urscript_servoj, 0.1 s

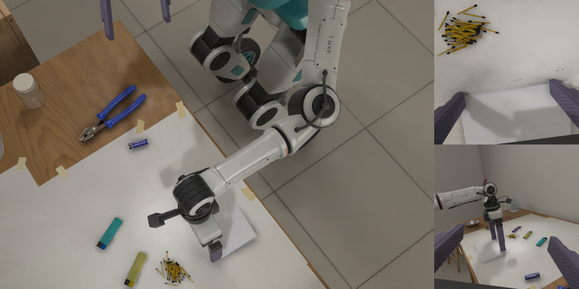R joints 40 48 -63 131 26 -16 -132, 422 46 237, 45 89 -7, 85 -45 -29, 128. L joints 58 45 -46 55 -119 93 -5, 552 462 17, 0 -1 -100, -10 -100 1, 128. Torso joints 302. Camera 694 789 1280, -22 -35 -91, -82 58 -3
servoj([0.6933, 0.8430, -1.0910, 2.2877, 0.4589, -0.2861, -2.3117]) # right
rq_move(0) # right
servoj([1.0167, 0.7883, -0.7978, 0.9681, -2.0776, 1.6297, -0.0810]) # left
rq_move(0) # left
set_torso([0.302])

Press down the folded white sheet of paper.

servoj([0.6928, 0.8418, -1.0901, 2.2896, 0.4577, -0.2891, -2.3115]) # right
servoj([0.9984, 0.8666, -0.7545, 1.1062, -2.0314, 1.6545, -0.0286]) # left
